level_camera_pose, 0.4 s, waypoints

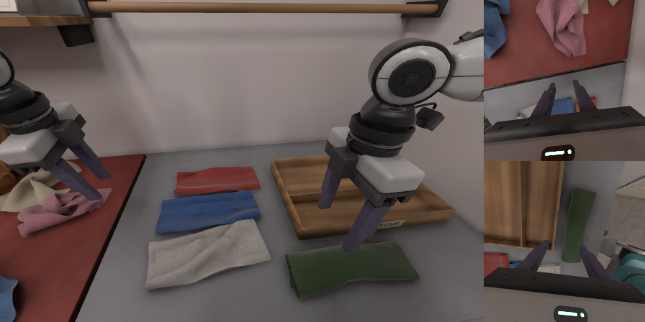R 178 306 218, 1 100 -3, 13 -3 -99, 81. L -319 296 308, 4 98 18, -13 -17 98, 46. Base. Camera 413, 0 60 80, 100 0 0
R545577305501600497513497401081 L420574327504598518487483598046 B500500500

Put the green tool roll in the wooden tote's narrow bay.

R552581299500600500513500401081
